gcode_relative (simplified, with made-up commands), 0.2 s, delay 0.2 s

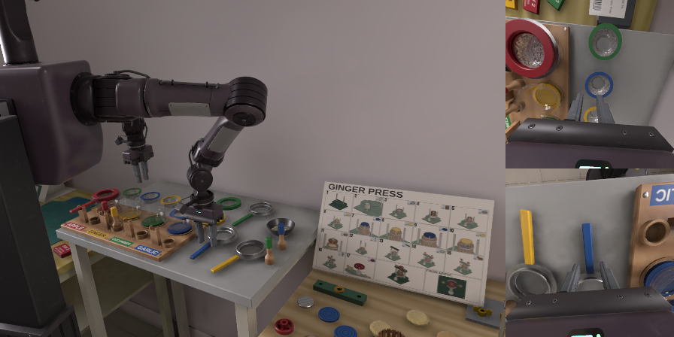R 256 -329 29, 0 0 -100, 28 96 0, 37. L 536 35 113, 0 0 -100, 95 -30 0, 24. Base. Camera -748 -776 636, 91 26 -33, 25 -97 -7

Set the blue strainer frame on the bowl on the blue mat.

T1 G91 G1 X0.0 Y0.2 Z-2.2 A0.0 B0.2 C-0.1 S5.9
